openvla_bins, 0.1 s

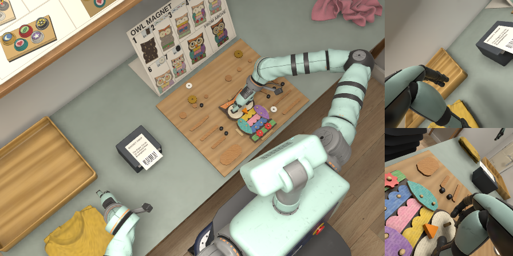R 183 -75 1531, 0 37 93, -81 54 -22, 24, tips 13 14 91, 13 65 91, 6 36 62. L -235 236 1238, -1 38 93, 67 69 -27, 81, tips 13 10 103, 18 -89 104, 3 -90 105. Base. Camera 1431, 2 -38 -93

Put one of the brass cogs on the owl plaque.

112 123 128 129 131 129 93 128 128 128 128 128 128 128 128 128 128 128 128 128 128 128 255 128 128 128 128 128 128 128 128 128 128 128 128
